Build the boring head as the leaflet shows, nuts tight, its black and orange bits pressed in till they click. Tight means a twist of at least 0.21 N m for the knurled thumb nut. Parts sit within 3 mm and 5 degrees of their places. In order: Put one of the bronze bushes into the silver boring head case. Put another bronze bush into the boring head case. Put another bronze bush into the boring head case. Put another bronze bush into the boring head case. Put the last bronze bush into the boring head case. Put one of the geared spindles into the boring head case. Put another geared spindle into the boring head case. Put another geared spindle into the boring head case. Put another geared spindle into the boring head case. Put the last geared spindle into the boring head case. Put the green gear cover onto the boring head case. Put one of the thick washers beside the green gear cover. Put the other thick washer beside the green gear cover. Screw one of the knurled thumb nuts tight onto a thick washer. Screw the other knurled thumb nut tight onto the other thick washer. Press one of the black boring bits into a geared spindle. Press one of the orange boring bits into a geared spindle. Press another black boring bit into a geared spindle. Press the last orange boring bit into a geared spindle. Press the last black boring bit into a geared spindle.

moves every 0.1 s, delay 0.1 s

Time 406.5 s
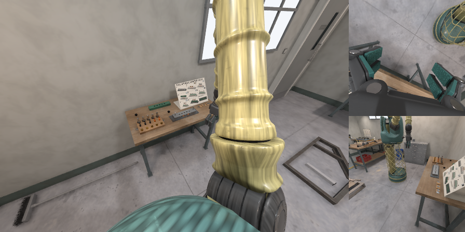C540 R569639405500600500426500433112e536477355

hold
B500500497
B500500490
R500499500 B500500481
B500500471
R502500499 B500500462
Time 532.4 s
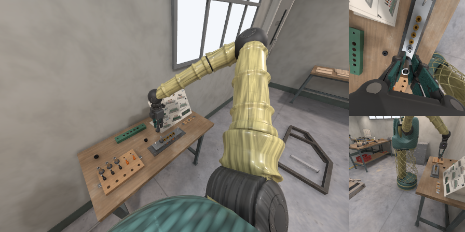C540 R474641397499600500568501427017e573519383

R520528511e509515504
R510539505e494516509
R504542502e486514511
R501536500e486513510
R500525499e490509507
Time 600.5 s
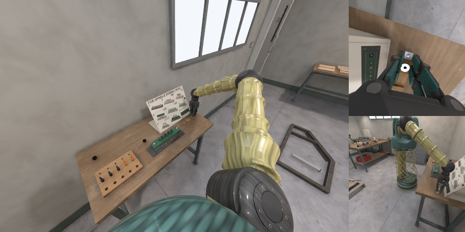C540 R544684478500600500568500427022e587558384

R497491495
R493482490
R485474480
R478471470e515492491
R472473463e517495490
R469477459
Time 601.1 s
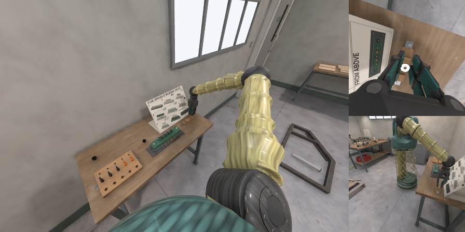C540 R538675470500600501568501427022e592552380

R468481457
R467483457
R467485457e507499496
R469486457
R469488457
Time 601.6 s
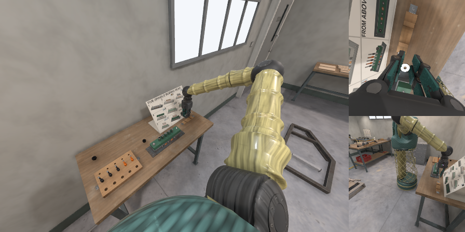C540 R522664448500600501568501427022e598546375

R468490458e502498498
R468493460e499499500
R472498463
R480505473
R490511485
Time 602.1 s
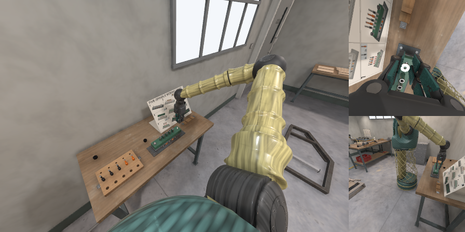C540 R509659429501600501568500427022e599540378

R498512495
R503509502
R503505502
R499501499
hold
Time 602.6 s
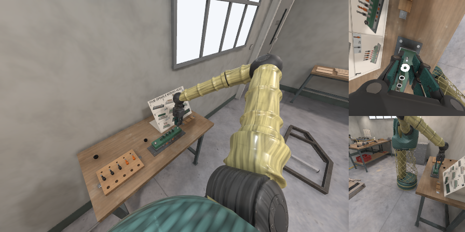C540 R508663426500600500568500427022e597540380

hold
hold
hold
hold
hold
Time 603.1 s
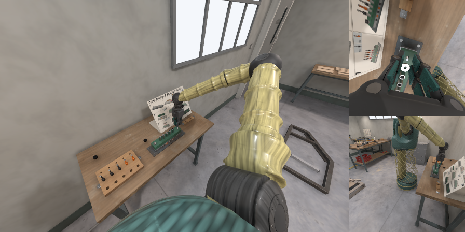C540 R506663425500600500568500427022e595539379

R502501501
R504502503
R504503504
hold
R500499499
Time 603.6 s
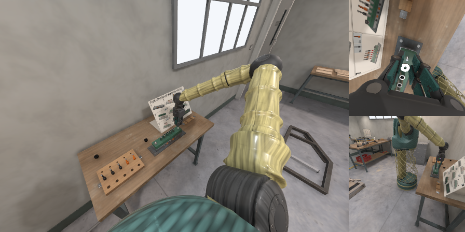C540 R508663427500600500568500427022e598540381

R498498497
R498499498
R502504501
R506509502e506510500
R506513502
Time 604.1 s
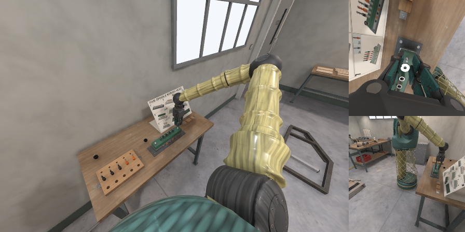C540 R508664427500600500568500427022e597540381

R503513502
R501512501
R501508499
R500503499
hold
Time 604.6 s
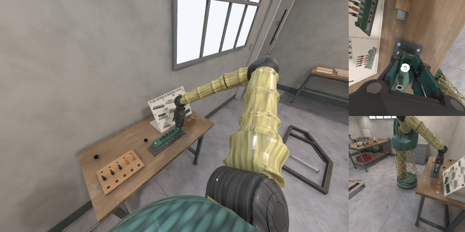C540 R510670428500600500568500427022e598543382

hold
hold
hold
R499492499
R499484499
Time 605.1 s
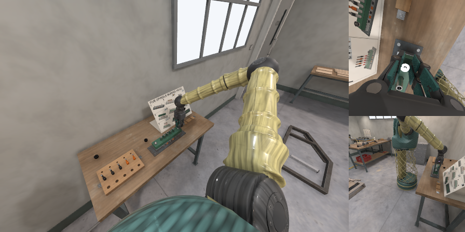C540 R510670428500600500568500427022e598543382

R495482498
R493486497e500497499
R494492498
hold
hold
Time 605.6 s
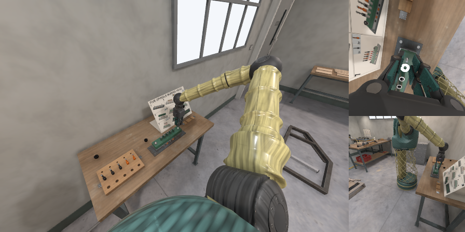C540 R509664427500600500568500427022e599541381

R500500499
hold
hold
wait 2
R499499499
R499498499
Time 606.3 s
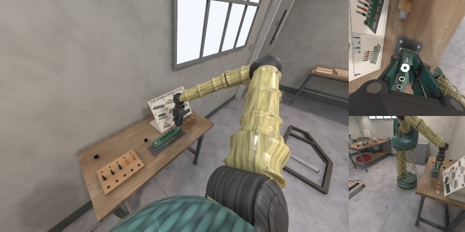C540 R508664427500600500568500427022e599541381

hold
hold
hold
R503505500
R506510500
R504513500
